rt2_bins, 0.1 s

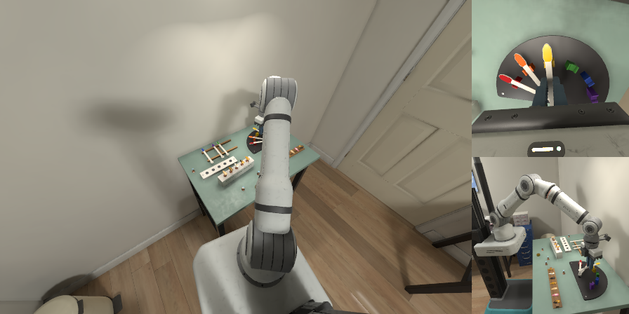R 642 -320 59, 0 0 -100, 44 -90 0, 9. Camera -4 120 706, 60 -25 -76, -39 -92 0

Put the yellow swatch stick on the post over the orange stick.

0 128 128 126 128 128 128 255
